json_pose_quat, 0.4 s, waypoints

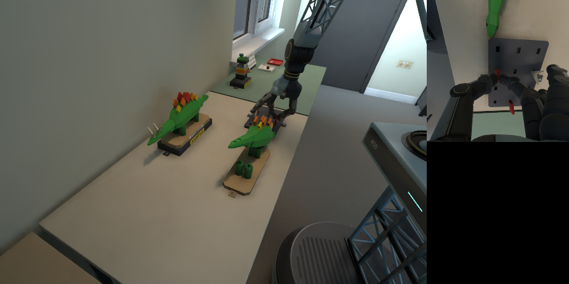R 395 -381 59, 8 -3 -100, 93 -35 8, 0, tips 0 -11 174, 30 106 171, 0 10 177, -30 106 171. Base. Camera 586 510 569, 8 -79 -61, -99 -12 2
{"arm": {"position": [0.395, -0.381, 0.059], "rotation": [0.034, 0.822, 0.568, 0.024], "gripper": 0.000, "thumb": [0.000, -0.011, 0.174], "index": [0.030, 0.106, 0.171], "middle": [0.000, 0.010, 0.177], "ring": [-0.030, 0.106, 0.171]}, "base": [0.000, 0.000, 0.000]}

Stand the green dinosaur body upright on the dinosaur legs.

{"arm": {"position": [0.399, -0.370, 0.089], "rotation": [0.038, 0.823, 0.567, 0.020], "thumb": [0.000, 0.024, 0.150], "index": [0.030, 0.101, 0.174], "middle": [0.000, -0.043, 0.134], "ring": [-0.030, 0.097, 0.175]}}
